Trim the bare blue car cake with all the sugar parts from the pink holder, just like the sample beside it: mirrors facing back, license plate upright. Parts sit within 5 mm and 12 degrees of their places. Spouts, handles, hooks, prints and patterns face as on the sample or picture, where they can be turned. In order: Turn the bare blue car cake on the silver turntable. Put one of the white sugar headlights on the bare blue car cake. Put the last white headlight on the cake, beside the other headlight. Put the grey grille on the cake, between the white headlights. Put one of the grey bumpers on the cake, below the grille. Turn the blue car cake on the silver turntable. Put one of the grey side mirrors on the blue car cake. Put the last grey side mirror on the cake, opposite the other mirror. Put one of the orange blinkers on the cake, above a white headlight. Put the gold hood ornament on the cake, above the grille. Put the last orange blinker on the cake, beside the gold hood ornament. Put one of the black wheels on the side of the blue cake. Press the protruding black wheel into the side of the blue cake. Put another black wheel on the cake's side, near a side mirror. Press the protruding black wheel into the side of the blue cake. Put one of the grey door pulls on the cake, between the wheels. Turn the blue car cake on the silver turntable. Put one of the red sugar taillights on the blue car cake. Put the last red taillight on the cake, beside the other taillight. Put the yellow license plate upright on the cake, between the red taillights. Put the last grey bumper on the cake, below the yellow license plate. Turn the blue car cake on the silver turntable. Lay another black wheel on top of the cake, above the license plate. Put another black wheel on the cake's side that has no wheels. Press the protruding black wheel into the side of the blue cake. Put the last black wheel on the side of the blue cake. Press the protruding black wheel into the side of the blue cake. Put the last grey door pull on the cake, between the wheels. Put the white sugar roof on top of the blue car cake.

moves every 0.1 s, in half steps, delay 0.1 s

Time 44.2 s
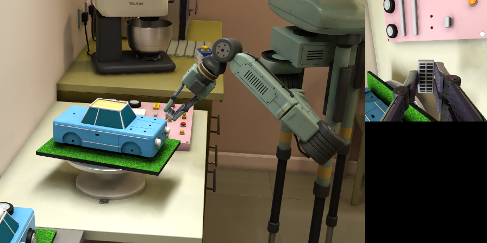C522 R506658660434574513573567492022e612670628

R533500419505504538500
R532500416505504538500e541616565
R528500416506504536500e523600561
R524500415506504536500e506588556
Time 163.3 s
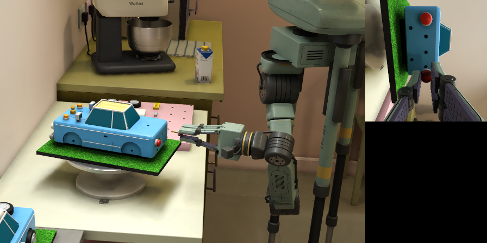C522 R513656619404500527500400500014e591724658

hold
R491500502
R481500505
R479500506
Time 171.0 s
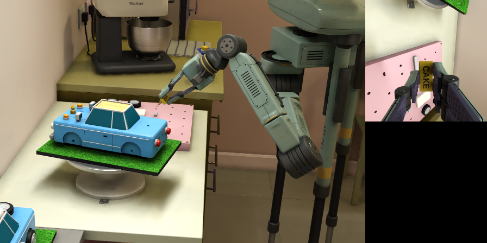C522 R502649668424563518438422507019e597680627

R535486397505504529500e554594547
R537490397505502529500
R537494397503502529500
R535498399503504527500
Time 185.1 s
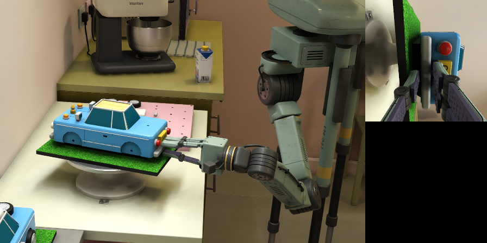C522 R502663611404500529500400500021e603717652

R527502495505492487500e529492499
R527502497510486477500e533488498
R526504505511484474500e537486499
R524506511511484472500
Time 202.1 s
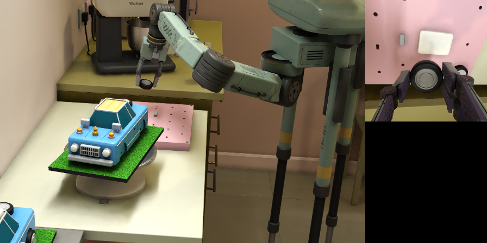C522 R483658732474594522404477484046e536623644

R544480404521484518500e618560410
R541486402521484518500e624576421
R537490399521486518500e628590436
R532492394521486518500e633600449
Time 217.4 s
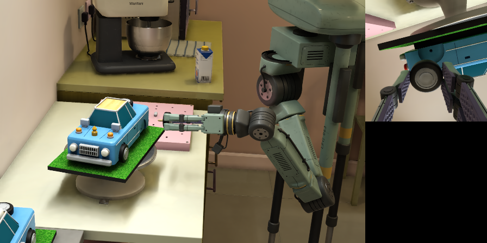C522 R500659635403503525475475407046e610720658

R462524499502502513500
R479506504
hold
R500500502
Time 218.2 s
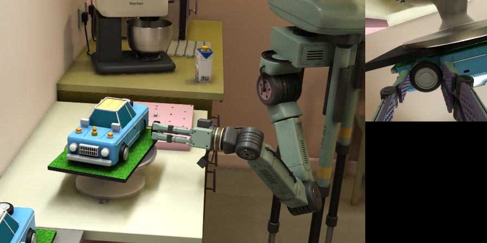C522 R495661636403500526475474407046e606724661

R483504505
R483504505
R485502505502498502500
R487500504
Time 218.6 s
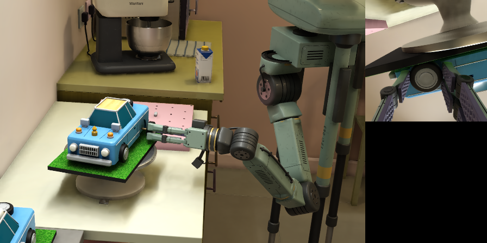C522 R491662637403499525476475406046e604724661

R489498502500500500500
R491498502
hold
hold
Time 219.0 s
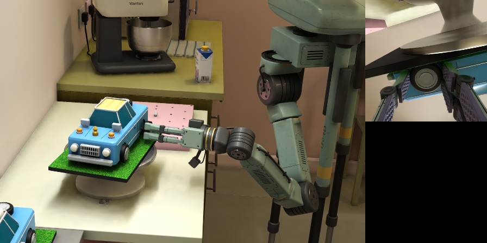C522 R490662637403500525475474407046e603724660

hold
R498500502500496502500
R499500504500494502510
R500500502500496500508
hold
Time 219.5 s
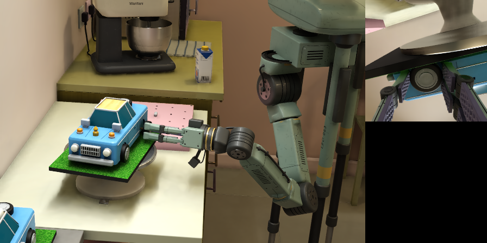C522 R490662638403499523478474406047e603725662

hold
R502500500
R510500500
R519500497500498500500e513502506
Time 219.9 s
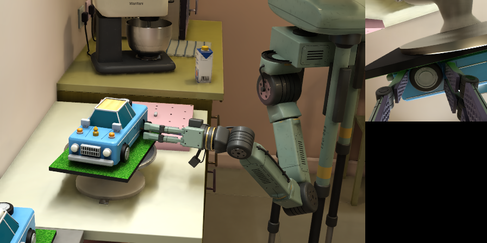C522 R490662638403500523478474406054e603725662

R522502504500492500500
R520504514500486500496
R512504523500482502500
R505502527500480502500
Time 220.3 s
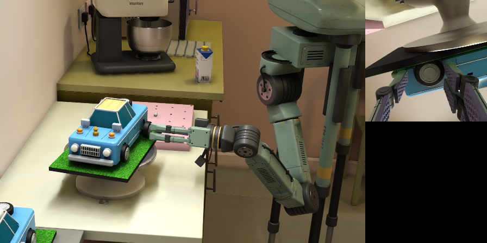C522 R495663640401499513488474404050e604730670

R502502523500484502500
R499502514500490500500
R499500504
hold
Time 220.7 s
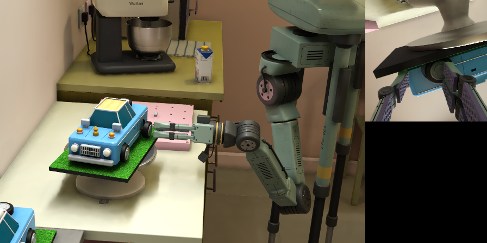C522 R495663644400498505496474404050e602734676

R500500500500500500500
hold
hold
R493504503500498500500
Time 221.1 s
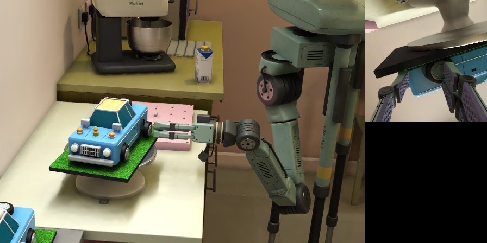C522 R495663644400498504496474404050e602734676

R489508504
R491512504
R496516499
R496518497498508498500
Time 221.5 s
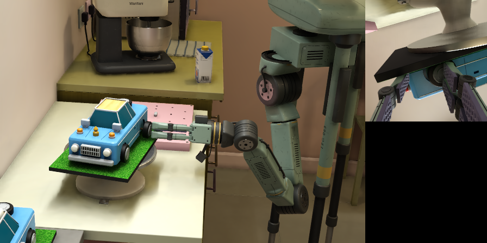C522 R494664644400497503497474403049e600735679

R494516497497516493500
R492516497496520491500e526472448
R493516495494522491500
R491514494494524491500
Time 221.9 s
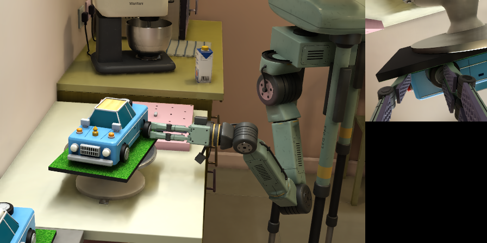C522 R493664644401500517483475405048e604730670

R489514494494524491500
R487514495496522491500
R487512494496522491500
R489512496493520493500
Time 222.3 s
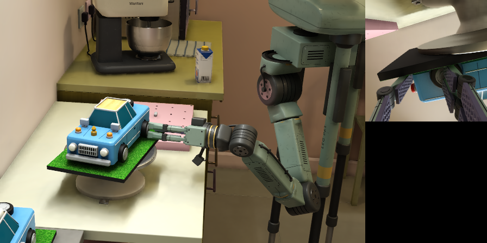C522 R492664644405504532468475409049e605723659

R489512496493518493500
R488512500493518493500
R487512502493514493500
R489514504493510495500
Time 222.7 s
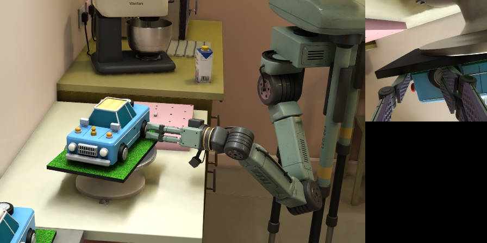C522 R492664642410507543457476413049e604719654

R489514506
hold
hold
hold
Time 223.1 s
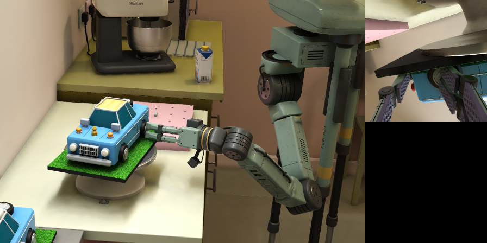C522 R491664642410507543456476413049e603719654

R493512505
R498504502496502497500
R502496498500500500500
R513490494e512488492
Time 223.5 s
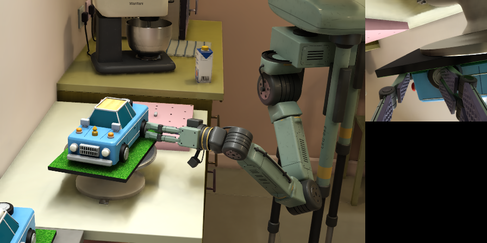C522 R491664642410506543457476413049e603720654

R523484496494504497477
R530484516486508489500
R532486538479514484500
R524488559475516481500
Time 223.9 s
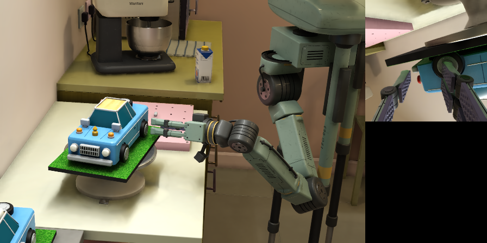C522 R497660646413516547450472418038e607713649

R511492571475516481500e510448457
R502496576473516481500e502440454
R498500575473516479500e493436452
R496502577473516479500e480432452
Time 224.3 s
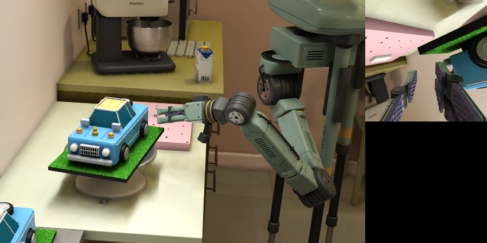C522 R498659664425542551435465432027e608700639

R494504576475516479500e472430452
R492506576475516481500e464424455
R491508573475516481500e455420459
R491508573475516481500e444416463
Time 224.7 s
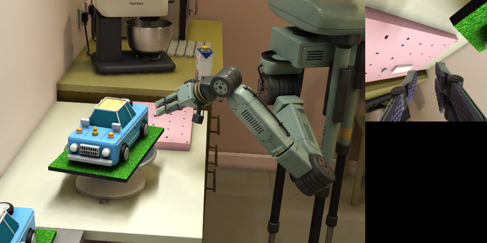C522 R497661678437560549424464446027e600683629

R489510573475516481500e435414468
R489512571475516481500e425410476
R489512571473516479500e418408481
R489512573473516479500e404410492
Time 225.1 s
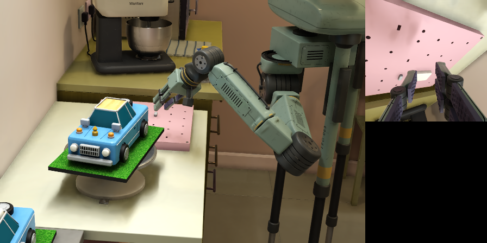C522 R494663694453578542413468463027e584663623

R487514573475516481500e402412504
R487516573475516481500
R489518571475516481500
R489518571473516479500
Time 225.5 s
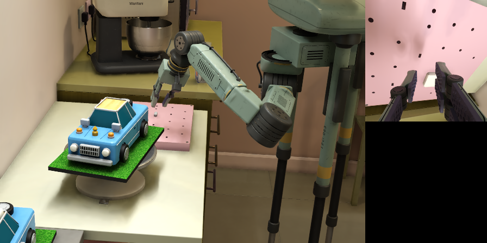C522 R491667712473592528404478482027e561645626

R489520569473516479500e395424552
R488522567475514481500
R490524567475516481500
R492532566475516481500
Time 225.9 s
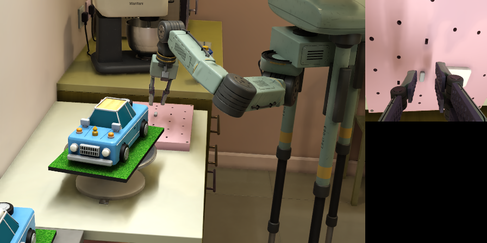C522 R488672727491599511400491497027e538631640

R494540556477514483500
R496546534484510489500e448490551
R499550514491506492500e473504526
R500542502496502497500
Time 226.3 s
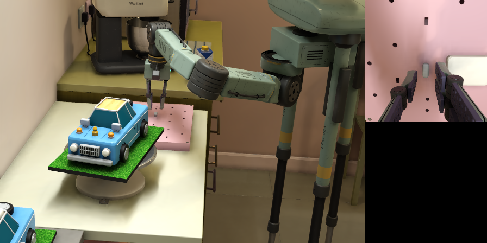C522 R488681733500600501400500504027e525628651

R500530500
R500516500
hold
R500500500
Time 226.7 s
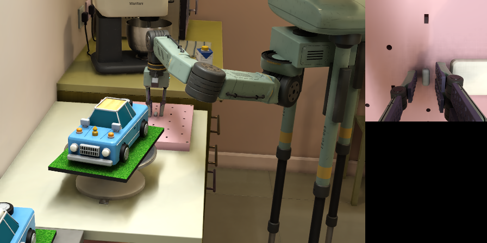C522 R488685733500600500400500504027e524630651

hold
R500500500500500500473
hold
hold
hold
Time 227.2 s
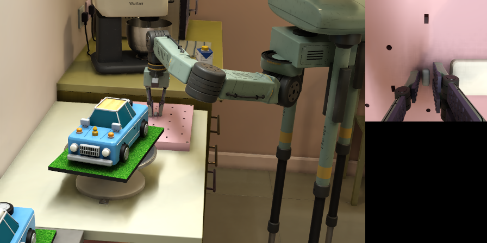C522 R488685733500600500400500504011e524630651

hold
hold
hold
hold
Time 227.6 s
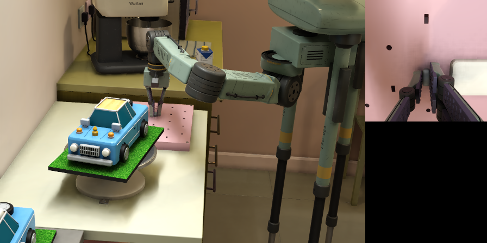C522 R488685733500600500400500504010e524630651

R500496500
R500484500
R500468498
R500452488501502508500
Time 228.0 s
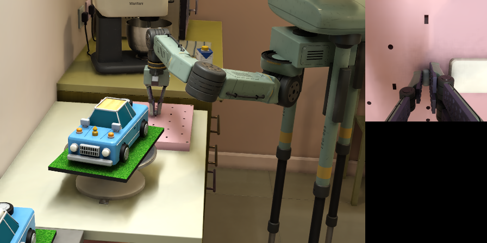C522 R487680733499600500400499504010e525629651

R501442474503502517500e540474473
R504442444504502525500e571482444
R505446416504504533500e597504424
R508454402506504536500e615526417
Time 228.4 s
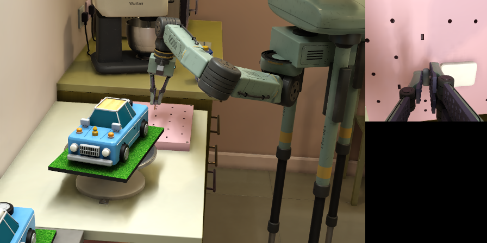C522 R488669722481598503402480506010e540626640

R509460398506504536500e626540422
R511468398506504536500
R511472394505502538500
R513474395505502538500e636592460
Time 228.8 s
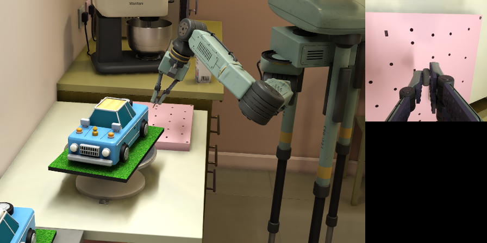C522 R491661699454588509412453507010e568640625

R516476393505504538500e637602476
R515480395505504538500
R516484393505502538500
R516486393503502537500e600628531
